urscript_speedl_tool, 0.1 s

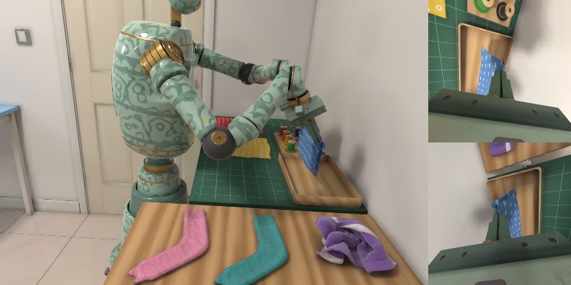R 334 318 906, 51 86 -2, -86 51 4, 2. L 343 321 1100, 51 86 -2, 86 -51 -4, 2. Base. Camera 521, 1 36 93, 100 -4 0

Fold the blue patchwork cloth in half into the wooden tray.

speedl(in_tool([-0.005, -0.112, 0.083, 0.28, 0.02, -0.02]), a=5) # right
rq_move(255) # right
speedl(in_tool([0.005, 0.110, 0.082, -0.29, 0.00, -0.01]), a=5) # left
rq_move(255) # left
set_base([0.000, 0.000, 0.00])
